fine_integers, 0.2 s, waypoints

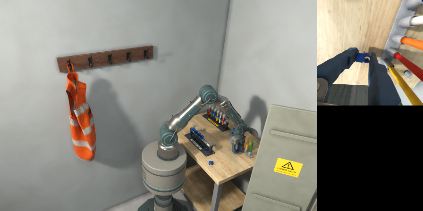R 589 -102 39, 14 0 -99, 98 13 14, 33. Base. Camera -415 -1244 1218, 25 84 -49, 96 -29 0
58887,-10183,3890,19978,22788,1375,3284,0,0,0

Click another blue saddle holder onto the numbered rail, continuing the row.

56000,-8370,5890,15756,26058,814,49,6,13,0
